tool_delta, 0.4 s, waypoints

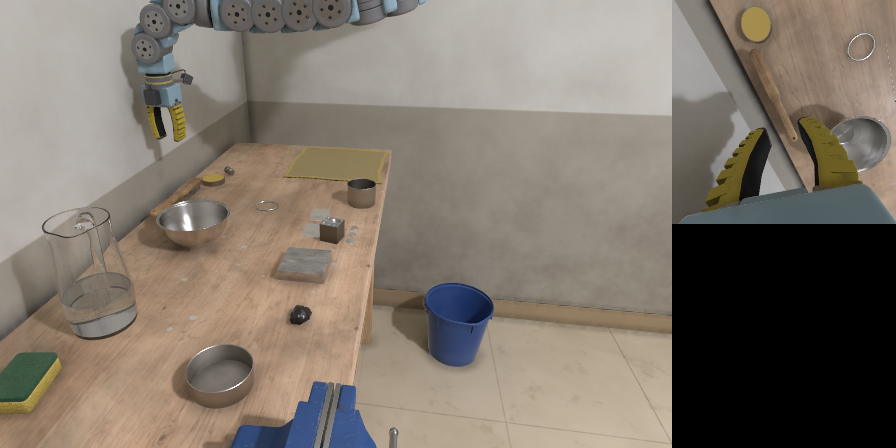R -431 344 1166, 0 100 6, 95 2 -31, 39. Base. Camera 551, 0 46 89, 100 0 0

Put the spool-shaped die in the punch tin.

R625486570504504450499 B500500500
